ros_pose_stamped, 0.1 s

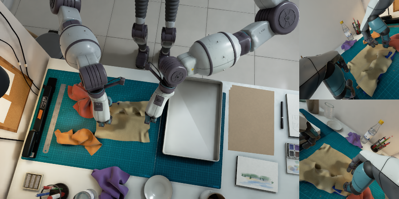R 712 -128 71, -22 1 -98, 98 3 -22, 37, tips 21 29 153, 30 86 155, 6 87 154. L 690 69 74, 3 -2 -100, -97 24 -3, 15, tips 24 -33 134, 26 -82 135, 9 -55 94. Base. Camera 924 78 1038, -29 -3 -96, -14 99 1
right_pose: {position: {x: 0.7121, y: -0.1278, z: 0.0709}, orientation: {x: -0.692, y: -0.714, z: 0.074, w: 0.082}}
right_gripper: {position: 0.0374}
right_thumb: {thumb_x: 0.0213, thumb_y: 0.0287, thumb_z: 0.1535}
right_index: {index_x: 0.0298, index_y: 0.0861, index_z: 0.1546}
right_middle: {middle_x: 0.0059, middle_y: 0.0868, middle_z: 0.1544}
left_pose: {position: {x: 0.6904, y: 0.0691, z: 0.0742}, orientation: {x: -0.618, y: 0.786, z: -0.019, w: 0.004}}
left_gripper: {position: 0.0149}
left_thumb: {thumb_x: 0.0239, thumb_y: -0.0329, thumb_z: 0.1337}
left_index: {index_x: 0.0259, index_y: -0.0818, index_z: 0.1353}
left_middle: {middle_x: 0.0089, middle_y: -0.0547, middle_z: 0.0935}
base: {forward: 0.0000, left: 0.0000, turn_left: 0.000}

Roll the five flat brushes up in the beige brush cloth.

right_pose: {position: {x: 0.7113, y: -0.1260, z: 0.0680}, orientation: {x: -0.700, y: -0.703, z: 0.089, w: 0.090}}
right_gripper: {position: 0.0378}
right_thumb: {thumb_x: 0.0215, thumb_y: 0.0288, thumb_z: 0.1529}
right_index: {index_x: 0.0300, index_y: 0.0864, index_z: 0.1546}
right_middle: {middle_x: 0.0057, middle_y: 0.0872, middle_z: 0.1544}
left_pose: {position: {x: 0.6759, y: 0.0696, z: 0.0532}, orientation: {x: -0.671, y: 0.741, z: -0.003, w: 0.005}}
left_gripper: {position: 0.0144}
left_thumb: {thumb_x: 0.0239, thumb_y: -0.0321, thumb_z: 0.1336}
left_index: {index_x: 0.0261, index_y: -0.0813, index_z: 0.1354}
left_middle: {middle_x: 0.0089, middle_y: -0.0547, middle_z: 0.0934}
base: {forward: 0.0001, left: 0.0001, turn_left: 0.000}
